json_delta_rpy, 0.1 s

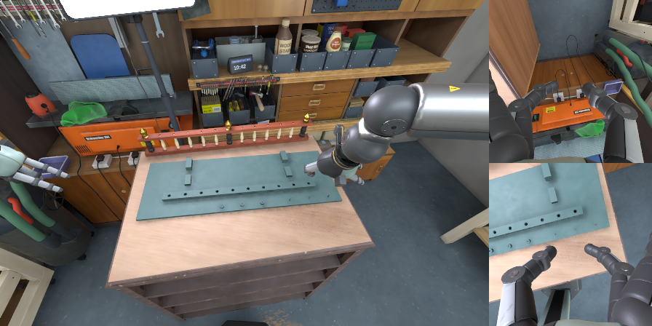R 532 -204 220, 43 -1 -90, -1 -100 0, 40, tips 0 -30 145, 23 102 129, 0 28 147, -23 103 129. L 482 672 195, 14 19 -97, -5 98 18, 33, tips 0 26 145, 23 -103 129, 0 -25 147, -23 -103 129. Base. Head 3 48. Camera 134 4 694, 67 3 -74, 5 -100 0

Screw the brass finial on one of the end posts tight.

{"left": {"grip": 0.27}, "base": {"forward": -8.4, "left": 19.0, "turn_left": -3.3}}
